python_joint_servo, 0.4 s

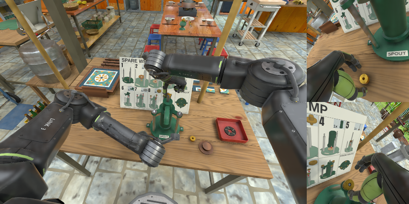R joints 95 2 -101 72 -113 100 -61, 558 -15 207, -1 0 -100, 64 -77 -1, 54, tips 15 12 124, 24 81 125, 7 82 125, -10 40 66, -21 39 60. L joints 72 19 -113 122 38 -107 146, 347 83 44, 2 -1 -100, -81 -59 -1, 46, tips 15 -16 125, 24 -77 126, 6 -77 126, -10 -40 66, -22 -39 59. Torso joints 442. Base. Camera 102 11 630, 67 9 -74, 14 -99 0
right.servo_j([1.666, 0.030, -1.767, 1.259, -1.973, 1.741, -1.062])
right.gripper.move(0.054)
right.move_thumb(0.015, 0.012, 0.124)
right.move_index(0.024, 0.081, 0.125)
right.move_middle(0.007, 0.082, 0.125)
right.move_ring(-0.010, 0.040, 0.066)
right.move_little(-0.021, 0.039, 0.060)
left.servo_j([1.254, 0.333, -1.968, 2.125, 0.662, -1.875, 2.545])
left.gripper.move(0.046)
left.move_thumb(0.015, -0.016, 0.125)
left.move_index(0.024, -0.077, 0.126)
left.move_middle(0.006, -0.077, 0.126)
left.move_ring(-0.010, -0.040, 0.066)
left.move_little(-0.022, -0.039, 0.059)
torso.move(0.442)
base.move(0.000, 0.000, 0.000)

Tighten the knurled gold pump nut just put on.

right.servo_j([1.698, 0.145, -1.792, 1.489, -2.066, 1.500, -1.353])
right.gripper.move(0.055)
left.servo_j([1.253, 0.332, -1.967, 2.124, 0.663, -1.875, 2.545])
left.move_index(0.024, -0.077, 0.125)
left.move_ring(-0.010, -0.040, 0.065)
